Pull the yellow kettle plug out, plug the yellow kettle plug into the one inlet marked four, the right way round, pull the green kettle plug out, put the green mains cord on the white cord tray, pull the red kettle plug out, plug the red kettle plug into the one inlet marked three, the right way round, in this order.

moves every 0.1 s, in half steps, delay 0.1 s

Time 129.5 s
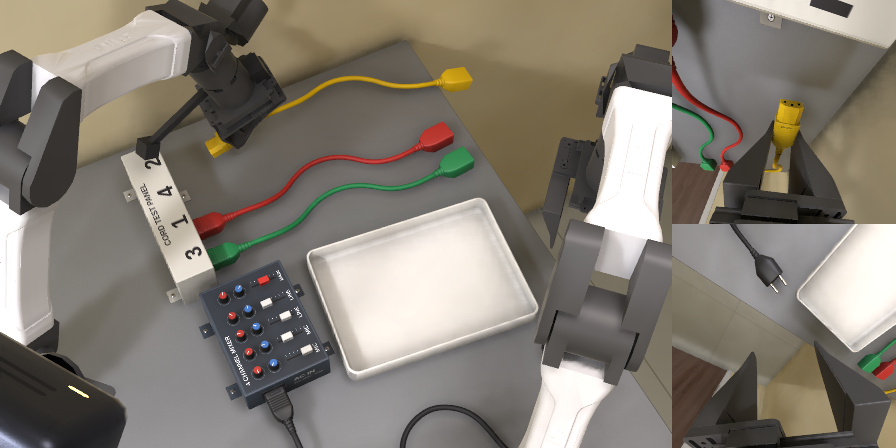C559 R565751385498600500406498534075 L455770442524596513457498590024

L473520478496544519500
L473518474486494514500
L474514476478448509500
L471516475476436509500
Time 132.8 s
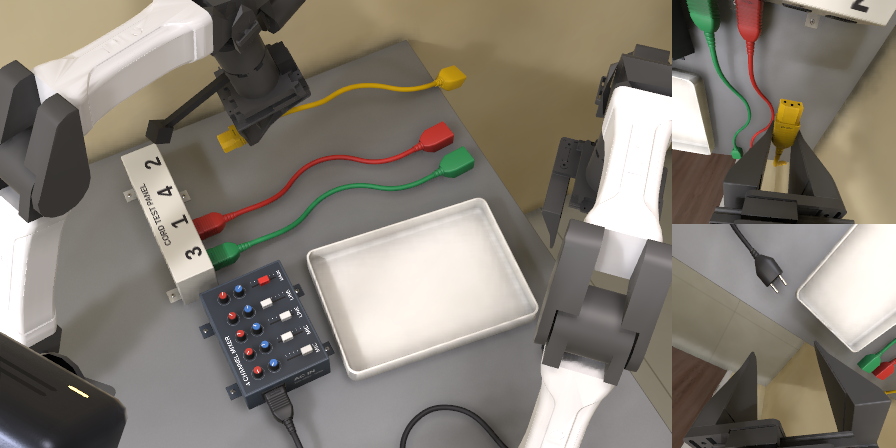C559 R565751385498600500406498534075 L463748432519598507458501591024

L471364475509498477500
L458376467511502479500
L459386477515504477500
L471404485517506478500
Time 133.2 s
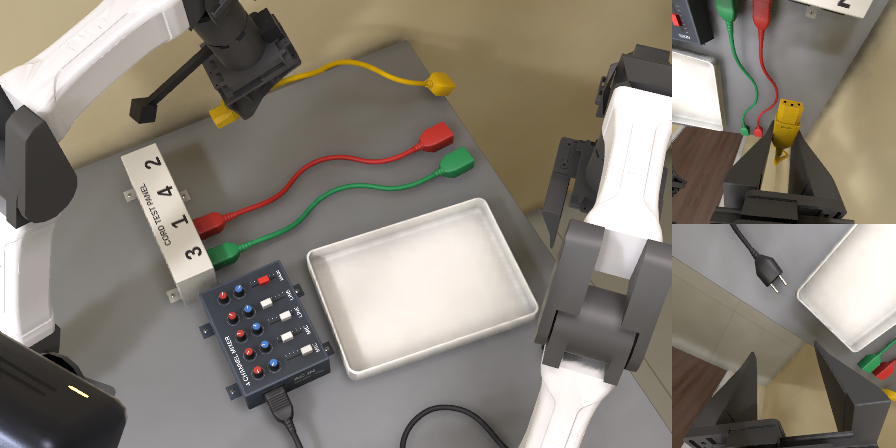C559 R565751385498600500406498534075 L460734430527595513457500590024

L477434483510506486500
L478460476502504493500
L480476475497504497500
hold
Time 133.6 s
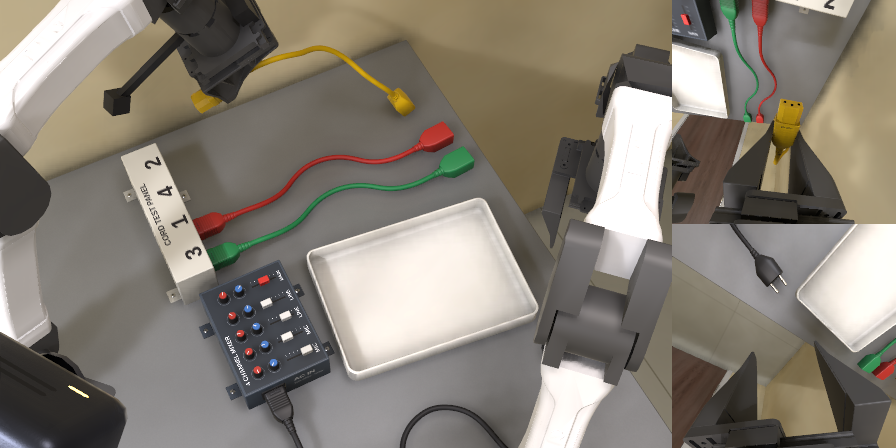C559 R565751385498600500406498534075 L457728429530594516458498591024

hold
hold
hold
L494506496503504501500
L496536501505504509500
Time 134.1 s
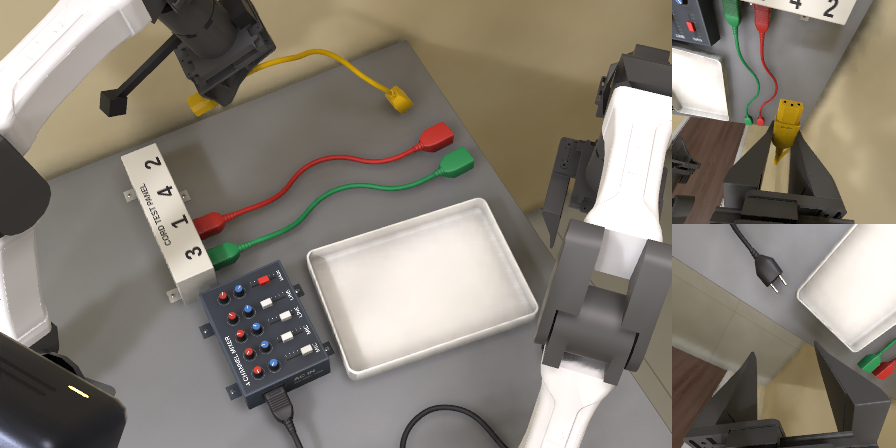C559 R565751385498600500406498534075 L457728428530594515458499591024

L494584500496504519500
L495618504492504524500
L495624504492504524500
L498626505491504523500
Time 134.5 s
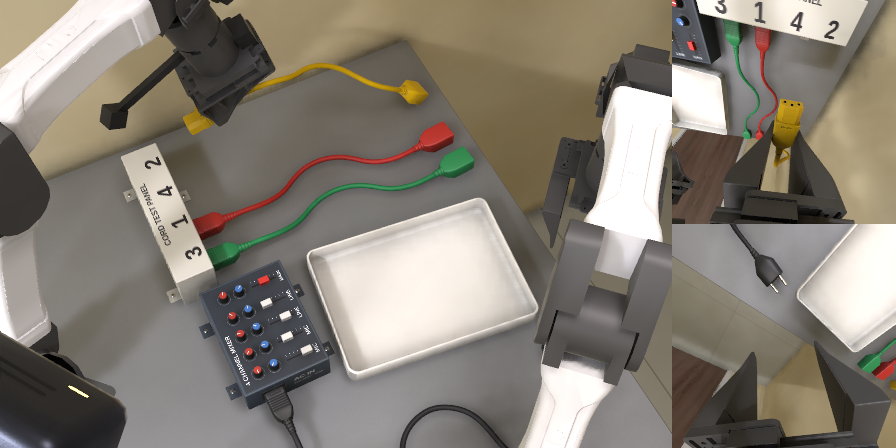C559 R565751385498600500406498534075 L454739426521597508459501591024

L496624506491500521500
L496614506494496519500
L498604507497496516500
L500598506499498513500
